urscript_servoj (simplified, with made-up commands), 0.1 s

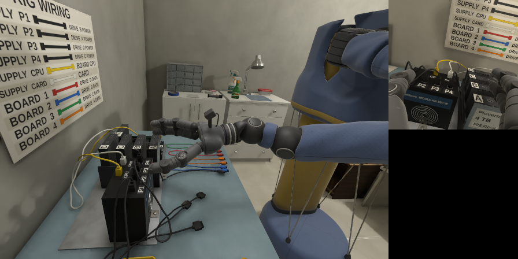R joints 79 1 117 122 -25 -37 15, 378 -954 1000, 9 -98 -15, -98 -11 15, 146, tips 0 -85 177, 15 84 179, -15 84 178. Torso joints 684. Base. Camera 787 -902 1231, -91 9 -41, 7 100 7
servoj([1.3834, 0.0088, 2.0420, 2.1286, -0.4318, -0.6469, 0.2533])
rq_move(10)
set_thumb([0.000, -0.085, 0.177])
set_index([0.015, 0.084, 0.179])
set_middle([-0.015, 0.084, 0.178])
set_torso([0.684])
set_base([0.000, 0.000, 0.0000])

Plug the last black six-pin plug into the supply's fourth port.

servoj([1.4867, 0.0178, 1.9590, 2.1409, -0.1221, -0.6673, -0.0135])
rq_move(40)
set_thumb([0.000, -0.076, 0.177])
set_index([0.015, 0.073, 0.179])
set_middle([-0.015, 0.073, 0.178])
set_base([0.000, 0.000, -0.0004])
